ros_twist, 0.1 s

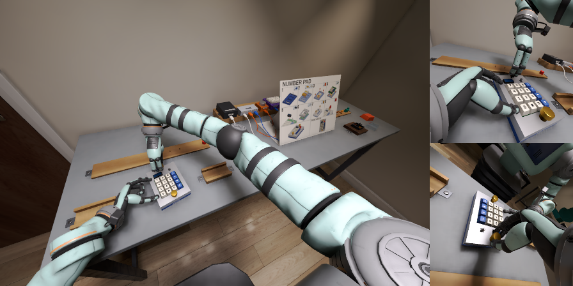R 521 -10 56, 0 0 -100, -94 34 0, 14, tips 13 25 105, 20 51 106, 5 51 106. L 451 32 35, 16 -85 -49, -98 -18 -1, 39, tips 16 -4 105, 15 -75 106, 6 -37 61. Base. Camera 174 -35 490, 63 -34 -70, -40 -91 8

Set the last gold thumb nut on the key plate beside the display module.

right_twist: {linear: {x: -0.006, y: 0.004, z: -0.012}, angular: {x: 0.00, y: 0.00, z: 0.00}}
right_gripper: {position: 0.000}
right_thumb: {thumb_x: 0.000, thumb_y: 0.000, thumb_z: 0.000}
right_index: {index_x: 0.000, index_y: 0.000, index_z: 0.000}
right_middle: {middle_x: 0.000, middle_y: 0.000, middle_z: 0.000}
left_twist: {linear: {x: 0.000, y: 0.000, z: 0.000}, angular: {x: 0.00, y: 0.00, z: 0.00}}
left_gripper: {position: 0.039}
left_thumb: {thumb_x: 0.000, thumb_y: 0.000, thumb_z: 0.000}
left_index: {index_x: 0.000, index_y: 0.000, index_z: 0.000}
left_middle: {middle_x: 0.000, middle_y: 0.000, middle_z: 0.000}
cmd_vel: {linear: {x: 0.000, y: 0.000}, angular: {z: 0.00}}
